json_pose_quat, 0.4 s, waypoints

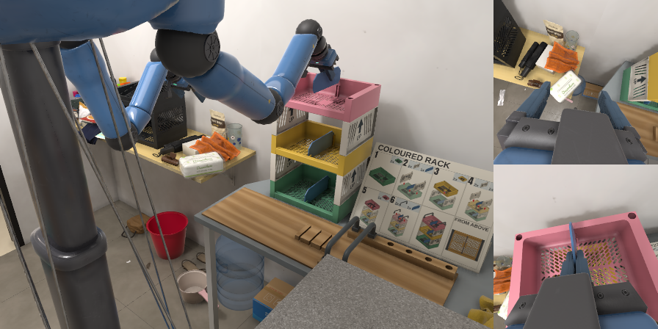R 813 -106 1284, 70 1 -72, 2 -100 0, 7. L 592 362 1171, 64 9 -77, 14 -99 0, 94. Base. Camera -413 -775 1624, 68 58 -45, 65 -76 0
{"right": {"position": [0.813, -0.106, 1.284], "rotation": [0.003, -0.927, -0.009, -0.376], "gripper": 0.007}, "left": {"position": [0.592, 0.362, 1.171], "rotation": [0.022, -0.937, -0.066, -0.342], "gripper": 0.094}, "base": [0.000, 0.000, 0.000]}

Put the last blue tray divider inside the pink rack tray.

{"right": {"position": [0.813, -0.106, 1.243], "rotation": [0.004, -0.926, -0.009, -0.376], "gripper": 0.000}, "left": {"position": [0.592, 0.361, 1.172]}}
